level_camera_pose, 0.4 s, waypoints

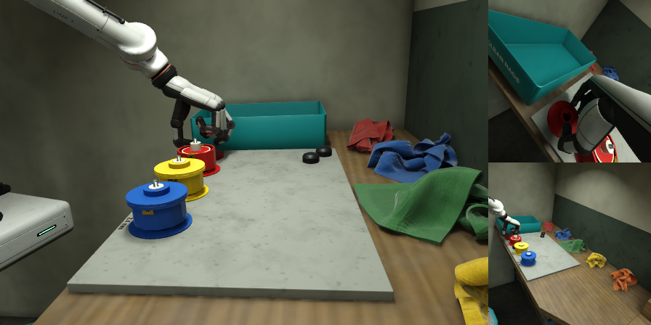R -115 256 942, 0 100 0, 97 0 24, 28, tips 23 32 154, 23 101 156, 9 62 105, -14 57 94, -30 55 84. Base. Camera 1095, -2 30 95, 100 5 0
R471564485500600500597500524028t500500500i500500500m500500500r500500500l500500500 B500500500

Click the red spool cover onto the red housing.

R471568485500600500597500524022t501506500i500497500m500500499
